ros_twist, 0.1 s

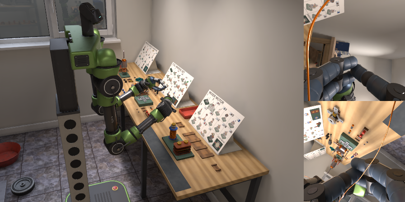R 484 39 250, 9 82 -57, -75 -32 -58, 0, tips 0 2 142, 12 4 145, -12 4 145. L 533 139 334, 51 -86 3, 3 5 100, 0, tips 0 4 145, 12 -5 146, -12 -5 146. Base. Camera -110 -1357 1074, 31 83 -47, 94 -34 3

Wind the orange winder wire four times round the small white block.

right_twist: {linear: {x: -0.001, y: -0.027, z: -0.033}, angular: {x: -0.01, y: 0.11, z: 0.04}}
right_gripper: {position: 0.000}
right_thumb: {thumb_x: 0.000, thumb_y: 0.000, thumb_z: 0.000}
right_index: {index_x: 0.000, index_y: 0.000, index_z: 0.000}
right_middle: {middle_x: 0.000, middle_y: 0.000, middle_z: 0.000}
left_twist: {linear: {x: -0.009, y: -0.044, z: 0.117}, angular: {x: -0.52, y: 0.03, z: -0.19}}
left_gripper: {position: 0.000}
left_thumb: {thumb_x: 0.000, thumb_y: -0.077, thumb_z: -0.044}
left_index: {index_x: 0.000, index_y: 0.066, index_z: -0.036}
left_middle: {middle_x: 0.000, middle_y: 0.066, middle_z: -0.038}
cmd_vel: {linear: {x: 0.000, y: 0.000}, angular: {z: 0.00}}
